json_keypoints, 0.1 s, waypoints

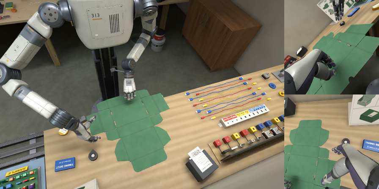R 440 -179 126, -44 63 -64, 78 -8 -61, 96, tips 15 -12 123, 21 106 124, 4 106 125, -13 107 122, -28 104 102. L 247 59 47, 13 -4 -99, -95 28 -14, 6, tips 16 -36 123, 21 -55 125, 4 -58 125, -12 -59 122, -28 -61 109. Base. Camera 874 -139 1002, -52 26 -81, 35 93 7
{"right": {"points": [492.1, -254.8, 202.9, 394.1, -174.4, 161.8, 485.1, -183.5, 90.5], "thumb": [15.0, -12.3, 123.0], "index": [20.7, 106.2, 124.0], "middle": [4.4, 106.4, 125.2], "ring": [-12.5, 106.7, 121.6], "little": [-28.1, 104.4, 102.2]}, "left": {"points": [231.4, 63.0, 166.1, 234.9, 62.1, 45.5, 259.7, 54.9, 49.0], "thumb": [15.7, -35.7, 123.4], "index": [21.1, -55.4, 124.9], "middle": [3.9, -58.0, 125.1], "ring": [-12.5, -58.6, 121.9], "little": [-27.7, -60.5, 109.1]}, "base": [0.0, 0.0, 0.000]}

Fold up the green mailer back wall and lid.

{"right": {"points": [506.1, -275.1, 186.5, 416.6, -177.1, 174.1, 497.5, -182.4, 91.1], "thumb": [14.9, -12.0, 123.1], "index": [21.1, 105.6, 124.2], "middle": [4.4, 105.5, 125.4], "ring": [-12.6, 106.7, 121.6]}, "left": {"points": [233.0, 64.7, 165.7, 239.0, 62.9, 45.4, 258.0, 57.3, 48.1], "thumb": [16.2, -47.2, 119.3], "index": [20.5, -50.4, 122.4], "middle": [3.9, -53.8, 123.2], "ring": [-12.5, -58.0, 121.8], "little": [-27.7, -59.6, 109.0]}, "base": [0.0, -0.2, 0.000]}
